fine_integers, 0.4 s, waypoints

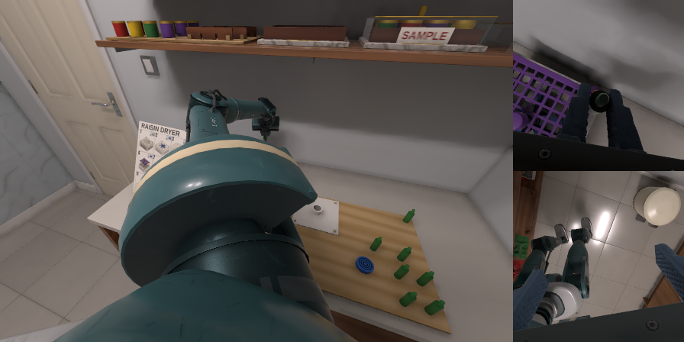R 284 -305 478, 0 0 -100, 0 -100 0, 110. L 273 875 169, 18 61 -77, 96 -28 0, 18. Base. Head 77 38. Camera 48 84 587, 18 77 -62, 97 -22 0
28393,-30464,47784,-31412,21,-11,11000,27258,87530,16936,-21038,-15716,-7624,1779,0,0,0,13456,6637

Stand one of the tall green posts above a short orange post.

28433,-30448,47777,-31413,19,-5,11000,27929,89226,15869,-21079,-15669,-7675,0,-9,7,0,13443,6636
